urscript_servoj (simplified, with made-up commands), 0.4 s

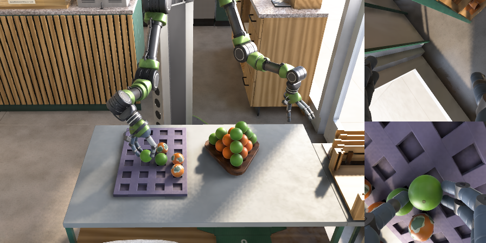R joints 51 31 79 47 -90 114, 537 -624 825, 18 5 -98, -91 -38 -18, 43, tips 0 -30 145, 12 30 147, -12 29 146. L joints 0 25 72 0 -102 0, 687 221 704, 57 0 -82, -82 0 -57, 126, tips 0 75 145, 12 -74 147, -12 -74 147. Torso joints 510. Camera 1500 -1181 1781, -64 50 -59, 62 79 -1
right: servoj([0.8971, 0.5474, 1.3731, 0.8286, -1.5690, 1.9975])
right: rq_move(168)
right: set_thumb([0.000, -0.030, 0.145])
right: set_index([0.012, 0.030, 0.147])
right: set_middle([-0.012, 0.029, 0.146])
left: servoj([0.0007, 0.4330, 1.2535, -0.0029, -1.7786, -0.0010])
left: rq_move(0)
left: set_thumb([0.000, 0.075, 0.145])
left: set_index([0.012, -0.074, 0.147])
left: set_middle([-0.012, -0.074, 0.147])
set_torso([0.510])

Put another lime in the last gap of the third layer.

right: servoj([0.8284, 0.5022, 1.5990, 0.9547, -1.7042, 1.8939])
right: rq_move(198)
right: set_thumb([0.000, -0.025, 0.144])
right: set_index([0.012, 0.025, 0.146])
right: set_middle([-0.012, 0.024, 0.146])
